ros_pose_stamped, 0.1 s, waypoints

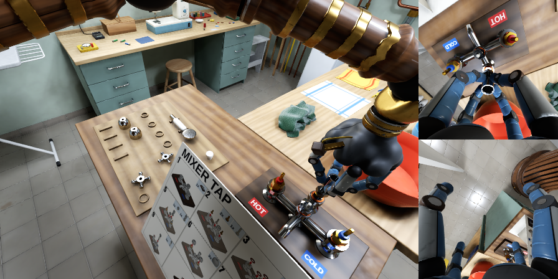R 557 -416 323, 0 0 -100, 0 100 0, 195, tips 0 -110 179, 109 0 179, 0 109 179, -109 0 179. L 837 152 163, 0 0 -100, -55 84 0, 22, tips 0 19 178, 20 -1 179, 0 -22 178, -21 0 178. Base. Camera 439 43 569, 32 62 -71, 91 -41 4
right_pose: {position: {x: 0.5574, y: -0.4158, z: 0.3227}, orientation: {x: 0.000, y: -1.000, z: 0.001, w: 0.001}}
right_gripper: {position: 0.1954}
right_thumb: {thumb_x: 0.0000, thumb_y: -0.1096, thumb_z: 0.1789}
right_index: {index_x: 0.1094, index_y: 0.0000, index_z: 0.1790}
right_middle: {middle_x: 0.0000, middle_y: 0.1094, middle_z: 0.1790}
right_ring: {ring_x: -0.1094, ring_y: 0.0000, ring_z: 0.1790}
left_pose: {position: {x: 0.8374, y: 0.1522, z: 0.1633}, orientation: {x: 0.287, y: -0.958, z: 0.002, w: 0.001}}
left_gripper: {position: 0.0215}
left_thumb: {thumb_x: 0.0000, thumb_y: 0.0192, thumb_z: 0.1783}
left_index: {index_x: 0.0201, index_y: -0.0005, index_z: 0.1786}
left_middle: {middle_x: 0.0000, middle_y: -0.0219, middle_z: 0.1781}
left_ring: {ring_x: -0.0210, ring_y: -0.0002, ring_z: 0.1782}
base: {forward: 0.0000, left: 0.0000, turn_left: 0.000}

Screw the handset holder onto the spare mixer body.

right_pose: {position: {x: 0.5575, y: -0.4156, z: 0.3228}, orientation: {x: 0.000, y: -1.000, z: 0.001, w: 0.001}}
left_pose: {position: {x: 0.8356, y: 0.1530, z: 0.1573}, orientation: {x: 0.287, y: -0.958, z: 0.002, w: 0.001}}
left_gripper: {position: 0.0076}
left_thumb: {thumb_x: 0.0000, thumb_y: 0.0078, thumb_z: 0.1719}
left_index: {index_x: 0.0029, index_y: 0.0003, index_z: 0.1695}
left_middle: {middle_x: 0.0014, middle_y: -0.0058, middle_z: 0.1699}
left_ring: {ring_x: -0.0044, ring_y: 0.0000, ring_z: 0.1687}
base: {forward: -0.0002, left: 0.0002, turn_left: 0.001}
